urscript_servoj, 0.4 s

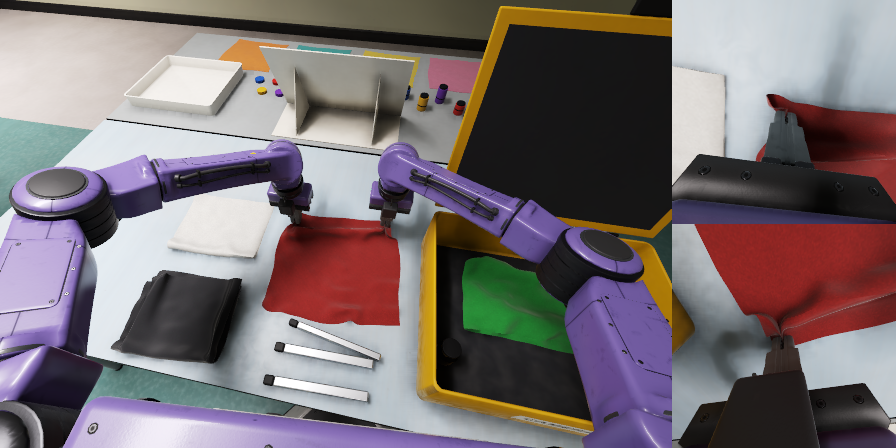R joints 74 19 93 70 -78 -96 -95, 592 -76 21, 8 -1 -100, 8 100 0, 2. L joints 88 33 72 82 -70 -80 -112, 577 157 22, 9 -1 -100, -9 -100 0, 2. Torso joints 678. Base. Head 6 54. Camera 122 7 644, 58 6 -81, 10 -100 0
servoj([1.2951, 0.3324, 1.6244, 1.2139, -1.3673, -1.6779, -1.6496]) # right
rq_move(249) # right
servoj([1.5442, 0.5685, 1.2563, 1.4262, -1.2136, -1.3967, -1.9533]) # left
rq_move(250) # left
set_torso([0.678])
set_base([0.000, 0.000, 0.0000])
set_head([0.0996, 0.9503])

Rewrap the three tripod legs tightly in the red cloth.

servoj([1.2942, 0.3372, 1.6246, 1.2159, -1.3690, -1.6761, -1.6525]) # right
rq_move(209) # right
servoj([1.5426, 0.5725, 1.2551, 1.4246, -1.2150, -1.3938, -1.9598]) # left
rq_move(210) # left
set_base([0.000, 0.000, 0.0001])
